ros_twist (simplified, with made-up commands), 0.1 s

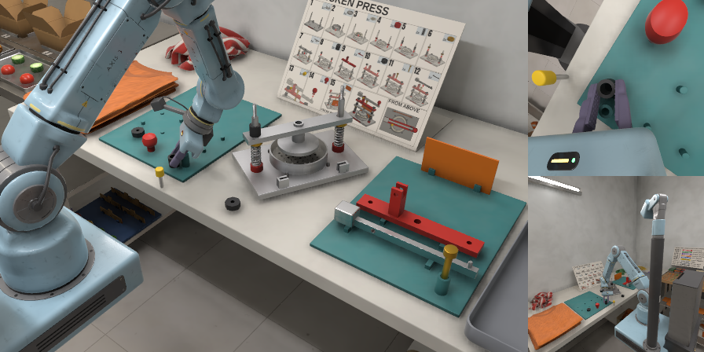R 438 59 879, -41 41 -82, 71 71 -1, 22. Base. Camera -251 -755 1580, 63 51 -59, 62 -78 -2

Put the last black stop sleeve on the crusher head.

twist: {linear: {x: 0.000, y: 0.000, z: 0.080}, angular: {x: 0.00, y: 0.00, z: 0.00}}
gripper: {position: 0.000}
cmd_vel: {linear: {x: 0.000, y: 0.000}, angular: {z: 0.00}}
